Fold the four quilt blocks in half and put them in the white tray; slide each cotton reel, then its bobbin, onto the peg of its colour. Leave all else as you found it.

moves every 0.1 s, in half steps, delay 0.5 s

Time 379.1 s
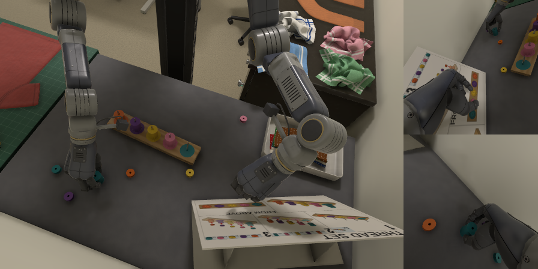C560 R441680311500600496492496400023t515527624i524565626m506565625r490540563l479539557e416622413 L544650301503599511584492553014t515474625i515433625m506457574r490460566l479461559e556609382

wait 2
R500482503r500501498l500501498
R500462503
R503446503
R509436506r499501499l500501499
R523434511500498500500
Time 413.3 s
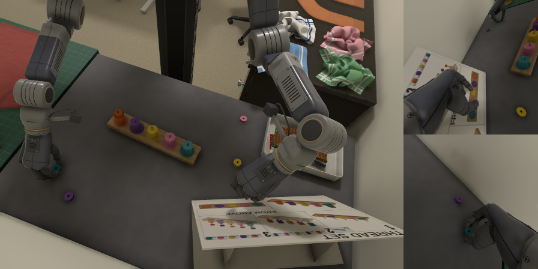C560 R409682318500600497487497401017t515527625i524558626m506560626r490541558l479541552e411626424 L544650301503599511584492553014t515474625i515433625m506457574r490460566l479461559e556609381

R506456503
R516448504
R530448507500498500500
R542454511500496500500
R547468512500496500500e501498499
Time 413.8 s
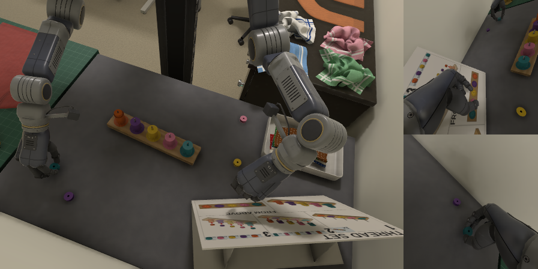C560 R409677318500600497487497401017t515527625i524558626m506560626r490541558l479541552e411626424 L544650301503599511584492553014t515474625i515433625m506457574r490460566l479461559e556609382

R547480512500496500500
R547486510500496500500
R550488510500496500500
R551490511
R552492512500498500500
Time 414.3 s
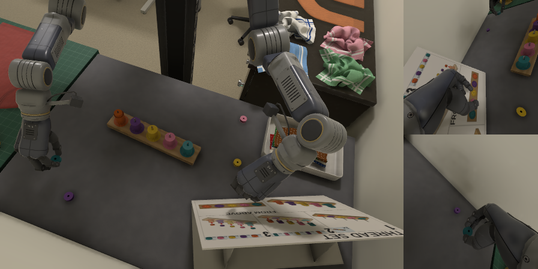C560 R416666319500600496489496401017t515527625i524558626m506560626r490541558l479541552e411626424 L544650301503599511584492553014t515474625i515433625m506457574r490460566l479461559e556609382

R557490514501496499500
R557490514
R555492512500498500500
R558492512
R559492514500496500500
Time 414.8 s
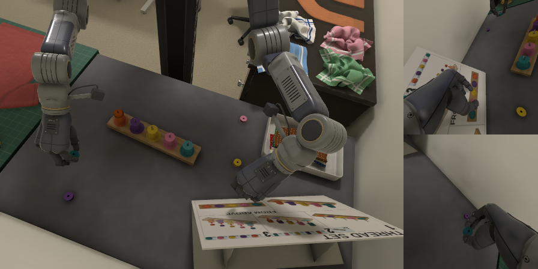C560 R430662321500600496492496400017t515527625i524558626m506560626r490541558l479541552e414627425 L544650301503599511584492553014t515474625i515433625m506457574r490460566l479461559e556609382

R561494515
R562494514
R562494514499498499500
R561494512499496499500e506494480
R562496514
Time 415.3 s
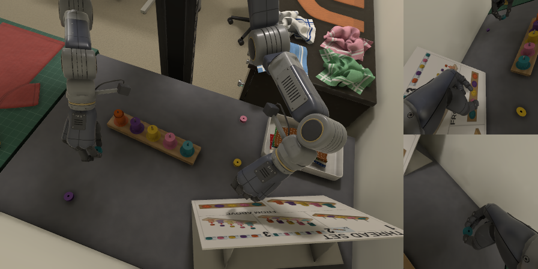C560 R446660324500600497494497400017t515527625i524558626m506560626r490541558l479541552e417627424 L544650301503599511584492553014t515474625i515433625m506457574r490460566l479461559e556609382

R559496514500498500500
R561496515500498500500
R562496514500496500500
R561498515
R559498514500498500500
